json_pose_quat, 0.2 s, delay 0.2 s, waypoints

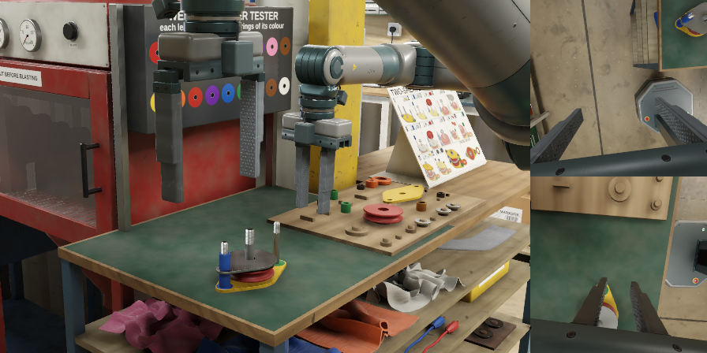R 543 -29 119, 1 0 -100, -99 13 -1, 41. L 408 419 282, 0 0 -100, 0 -100 0, 128. Base. Camera -68 985 474, 56 -79 -25, -81 -58 2
{"right": {"position": [0.543, -0.029, 0.119], "rotation": [0.005, -0.659, 0.752, -0.003], "gripper": 0.041}, "left": {"position": [0.408, 0.419, 0.282], "rotation": [0.002, 1.000, 0.000, -0.001], "gripper": 0.128}, "base": [0.000, 0.000, 0.000]}

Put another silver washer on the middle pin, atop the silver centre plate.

{"right": {"position": [0.506, -0.167, 0.119], "rotation": [0.003, -0.659, 0.752, -0.001], "gripper": 0.045}, "left": {"position": [0.409, 0.419, 0.282], "rotation": [0.000, 1.000, 0.000, 0.000]}}
